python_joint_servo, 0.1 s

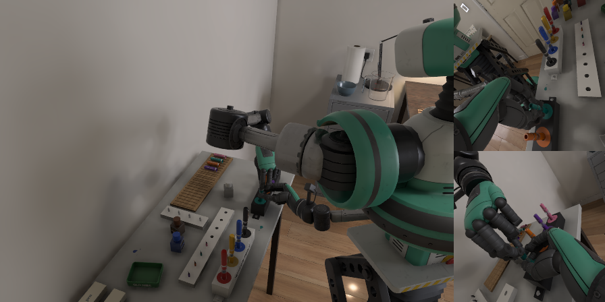R joints 23 1 -78 77 113 48 -4, 409 233 73, 44 87 -21, 89 -45 1, 7, tips 15 35 124, 24 57 126, 5 58 126, -10 43 56, -22 42 51. L joints 89 41 -107 80 113 -99 -143, 414 234 110, -1 0 -100, 100 0 -1, 6, tips 15 -37 124, 24 -61 126, 7 -57 125, -10 -43 56, -22 -42 51. Torso joints 294. Base. Camera -469 573 840, 82 -20 -54, -24 -97 0
right.servo_j([0.400, 0.015, -1.355, 1.346, 1.974, 0.831, -0.071])
right.gripper.move(0.007)
right.move_thumb(0.015, 0.035, 0.124)
right.move_index(0.024, 0.057, 0.126)
right.move_middle(0.005, 0.058, 0.126)
right.move_ring(-0.010, 0.043, 0.056)
right.move_little(-0.022, 0.042, 0.051)
left.servo_j([1.551, 0.723, -1.873, 1.405, 1.971, -1.719, -2.491])
left.gripper.move(0.006)
left.move_thumb(0.015, -0.037, 0.124)
left.move_index(0.024, -0.061, 0.126)
left.move_middle(0.007, -0.057, 0.125)
left.move_ring(-0.010, -0.043, 0.056)
left.move_little(-0.022, -0.042, 0.051)
torso.move(0.294)
base.move(0.000, 0.000, 0.000)

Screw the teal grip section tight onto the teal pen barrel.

right.servo_j([0.400, 0.014, -1.355, 1.344, 1.973, 0.832, -0.070])
right.gripper.move(0.000)
right.move_thumb(0.018, 0.062, 0.113)
right.move_index(0.020, 0.040, 0.118)
right.move_middle(0.005, 0.044, 0.119)
right.move_ring(-0.010, 0.044, 0.055)
left.servo_j([1.518, 0.828, -1.822, 1.418, 2.084, -1.589, -2.200])
left.gripper.move(0.014)
left.move_thumb(0.015, -0.032, 0.124)
left.move_index(0.023, -0.065, 0.126)
left.move_middle(0.007, -0.062, 0.125)
left.move_ring(-0.011, -0.043, 0.058)
left.move_little(-0.022, -0.041, 0.053)
